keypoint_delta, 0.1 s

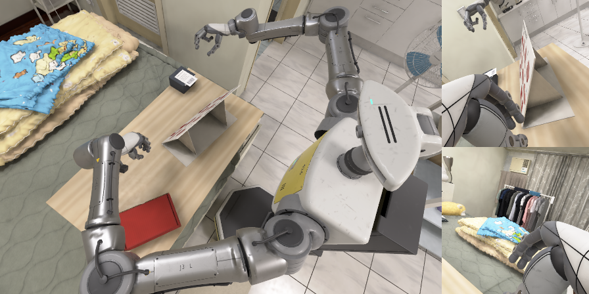R -6 686 826, -44 85 -28, -89 -38 24, 43, tips 14 21 134, 26 81 135, 7 80 135, -11 43 71. L -227 793 334, 14 99 1, -42 7 -90, 16, tips 16 -35 134, 25 -67 135, 6 -67 135, -12 -67 131. Base. Camera 1140, 10 90 43, 99 -11 0

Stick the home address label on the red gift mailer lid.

R481529544470492501479481509t500500500i500500500m500501500r500500500 L500500500498501497502500505t500500500r500499500 B500500500
